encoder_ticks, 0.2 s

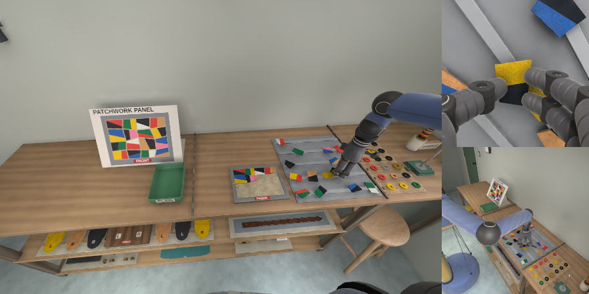R joints 103 77 -120 105 -73 -2 -25, 614 -623 45, 1 -1 -100, -79 61 -1, 17, tips 0 -21 176, 15 19 178, -15 19 177. Torso joints 713. Base. Head -5 45. Camera 136 -16 725, 71 -5 -71, -8 -100 -1
3225,2919,687,3242,1218,2024,1763,17,0,-21,176,15,19,178,-15,19,177,713,0,0,2048,1996,2557

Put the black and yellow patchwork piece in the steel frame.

3218,2894,688,3273,1225,2023,2021,2,0,-13,173,15,12,176,-15,13,175,716,0,0,2048,1997,2557
